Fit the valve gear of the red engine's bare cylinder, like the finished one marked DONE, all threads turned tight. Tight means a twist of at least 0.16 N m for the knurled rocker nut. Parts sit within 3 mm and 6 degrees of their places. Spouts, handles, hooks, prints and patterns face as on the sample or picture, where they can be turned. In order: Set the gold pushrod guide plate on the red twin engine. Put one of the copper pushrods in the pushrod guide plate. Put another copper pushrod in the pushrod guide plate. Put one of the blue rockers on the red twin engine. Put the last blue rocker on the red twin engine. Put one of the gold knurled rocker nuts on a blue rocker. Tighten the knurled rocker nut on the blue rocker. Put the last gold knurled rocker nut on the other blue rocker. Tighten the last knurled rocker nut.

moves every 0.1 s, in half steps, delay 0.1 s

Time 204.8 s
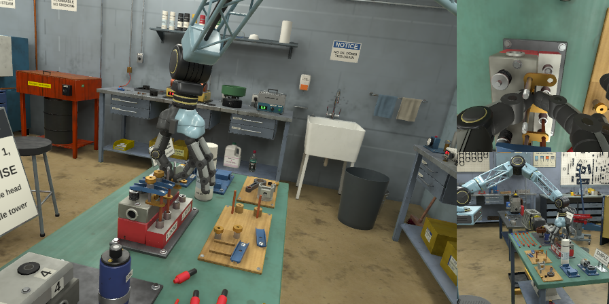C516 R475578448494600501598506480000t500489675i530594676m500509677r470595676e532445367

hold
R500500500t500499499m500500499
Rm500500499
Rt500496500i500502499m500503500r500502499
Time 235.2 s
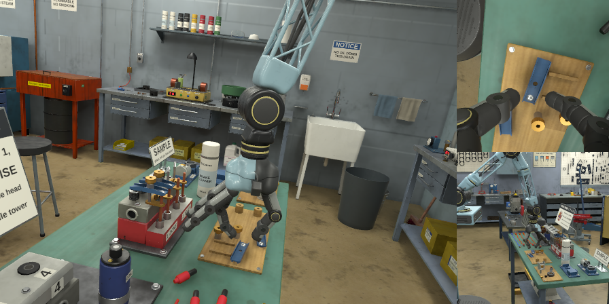C516 R521594413502600500400502502033t500471676i530624657m500527678r470625657e562417415

R496532502
R499528498
R500520500
hold
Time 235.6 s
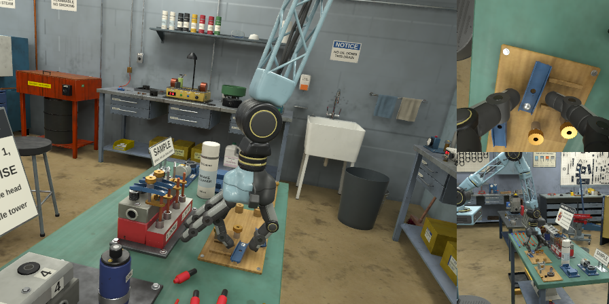C516 R520601413501600500400501501033t500471676i530624657m500527678r470625657e557422414

hold
Rt500502500m500499500
Rt500506500m500496500
hold
Rt500506500m500496500
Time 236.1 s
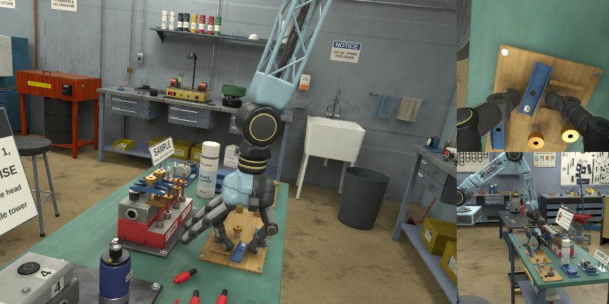C516 R520601413501600500400501501030t500472676i530624657m500526678r470625657e557422414

Rt500506500m500496500
Rt500506500m500496500
Rt500501500m500499500
R500502500t500506497i500497503m500490496r500497503
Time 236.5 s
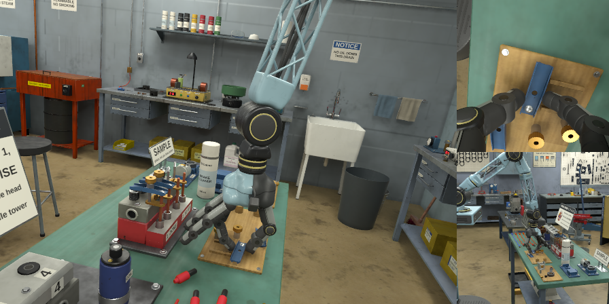C516 R520601413501600500400501501021t500478676i530624657m500522678r470625657e557422414

Rt500511495i500493506m500482493r500493506
Rt500515493i500493506m500477490r500493506
Rt500514494i500492506m500478491r500492506
Rt500514494i500492506r500492506
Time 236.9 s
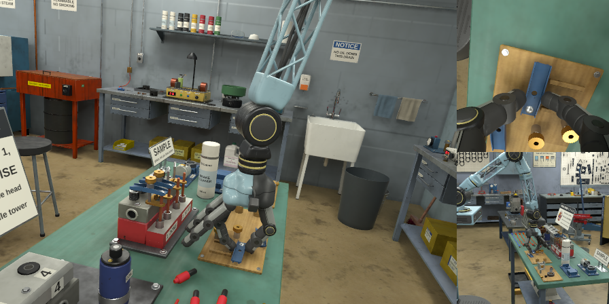C516 R520602413501600500400501501017t500480675i530618663m500520677r470619662e556423414

Rt500514495i500492506r500492506
Ri500492505r500492505
Ri500492505r500492505
R500498500i500493504r500492505
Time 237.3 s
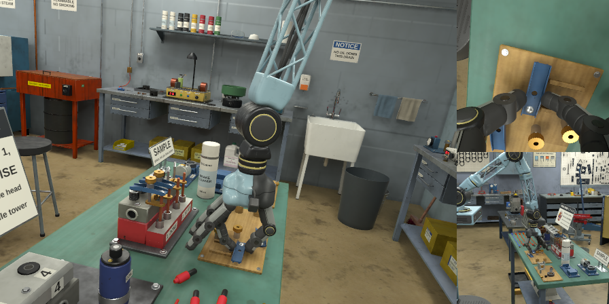C516 R520602413501600500400501501017t500480675i530608670m500520677r470608670e556422414

R500488500i500493504r500492505
R500476500
R500458500500502500500i500496502r500497501
R496442502500504500500
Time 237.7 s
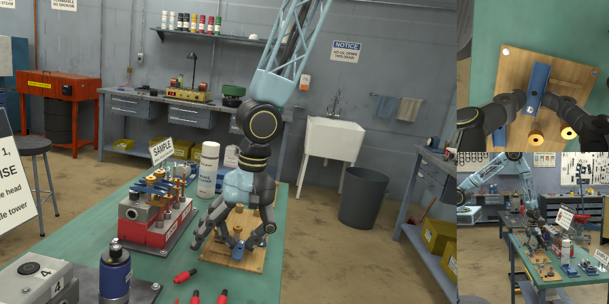C516 R520598413501600500400501501017t500480675i530601674m500520677r470600675e560419414

R494432505500506500500i500497501m500478491r500499500
R489430510500510500500i500497501r500497501
R483430515500516500500
R476430520500522500500i500497501r500496501
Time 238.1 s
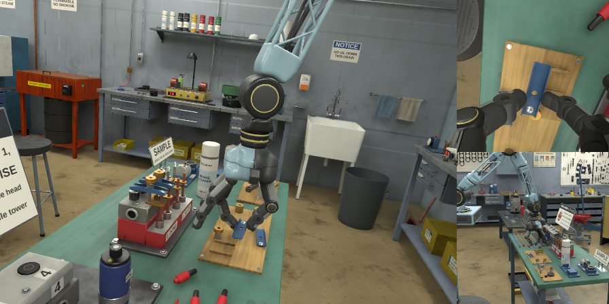C516 R519586414501600501400501506017t500480675i530597675m500520677r470598675e567411414

R467434529500530500500
R459438535500536500500e525482506
R448446544500546500500e514492507
R442456551498554501500e499502503
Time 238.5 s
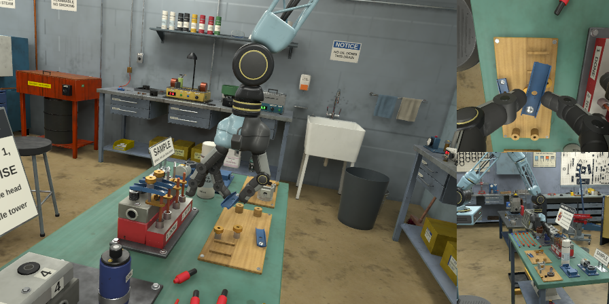C516 R512572420501600501404501526017t500480675i530594676m500520677r470594676e574405413

R435468554498558501500e484512499
R432476558500562500500e475520498
R429482561501564502500e468526502
R429486561501564502500e463530502
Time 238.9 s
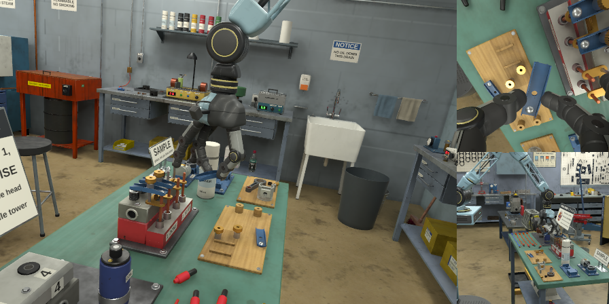C516 R497564433501600500427501569017t500480675i530594676m500520677r470594676e570409414

R433490560501562502500e461534501
R436492556503558501500e462536500
R443492548503552501500e467534500
R451494542501544502500e470530501
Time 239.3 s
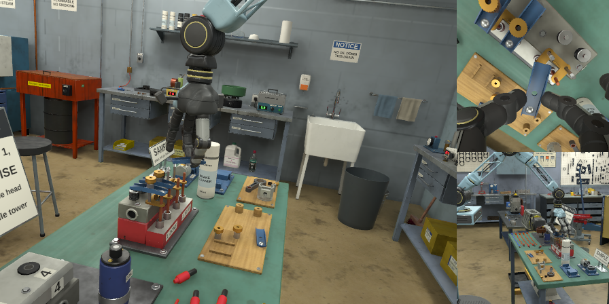C516 R482561445501600500465501594017t500480675i530594676m500520677r470594676e562416414

R461498536501534502500
R471504527501526502500
R483510515500518500500
R491514509
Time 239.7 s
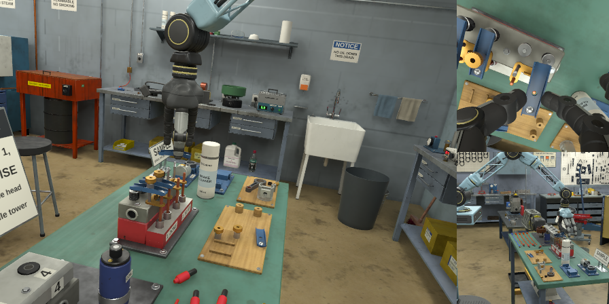C516 R475561451500600499487501599017t500480675i530594676m500520677r470594676e558421415

R495510504501502502500
hold
R502498499
hold
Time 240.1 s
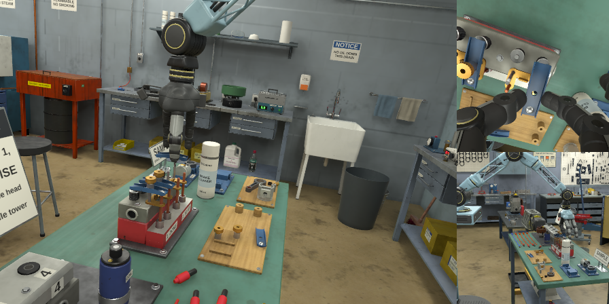C516 R474564453500600499491501600017t500480675i530594676m500520677r470594676e557423415

hold
hold
R500500500500502500500
R503502501500506500500
R503506503500508500500
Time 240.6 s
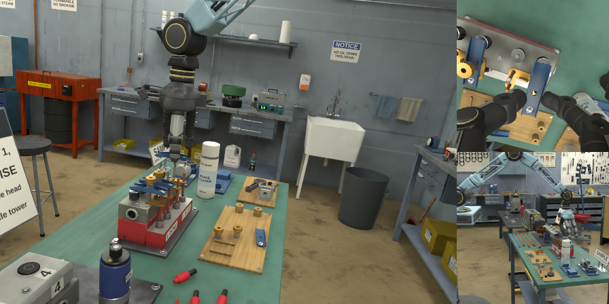C516 R474563452500600500492500600017t500480675i530594676m500520677r470594676e557423415

R505508502501510502500
R505508502501510502500
R505508502500508500500
R503510501500506500500
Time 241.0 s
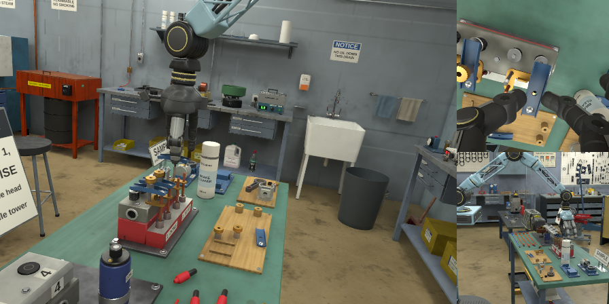C516 R475565453499600500499500600017t500480675i530594676m500520677r470594676e556423415

R502510499
R502510499
R500510500
R501510502
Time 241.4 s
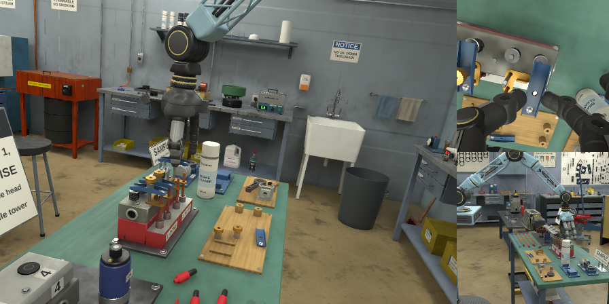C516 R475567453499600500501500600017t500480675i530594676m500520677r470594676e556424415

R500508500
R500508500
R500510500
R500510500
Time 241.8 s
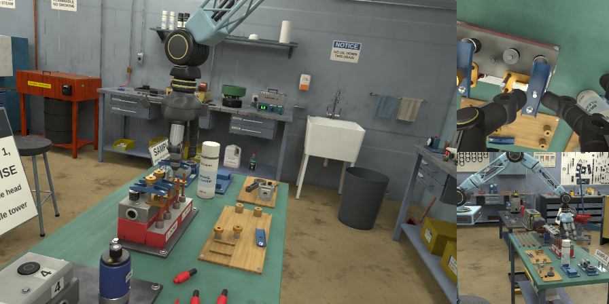C516 R475570453499600500501500600017t500480675i530594676m500520677r470594676e555425415

R500510500
R500510500
R502510499
R502506499t500507498m500488496
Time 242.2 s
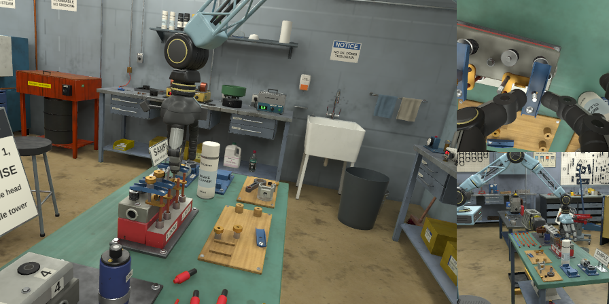C516 R475572453499600500501500600017t500480675i530594676m500520677r470594676e554426415

Rt500499500m500499500
R500500500m500501500
hold
Rt500500499m500501500
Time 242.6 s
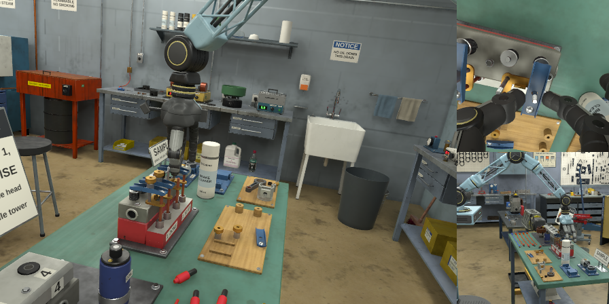C516 R475573453499600500501500600021t500478676i530594676m500522678r470594676e554426416

Rt500499500i500502499r500502499
Rt500496500i500504498m500502500r500504498
Rt500496500m500502500
Ri500504498r500504498
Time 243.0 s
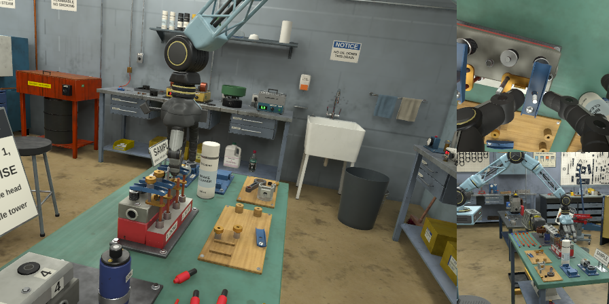C516 R475573453499600500501500600026t500475675i530597675m500524678r470597674e554426416

Ri500513493r500512494
Rt500499500i500520488r500520488
Ri500519487r500518489
Ri500513490r500512492
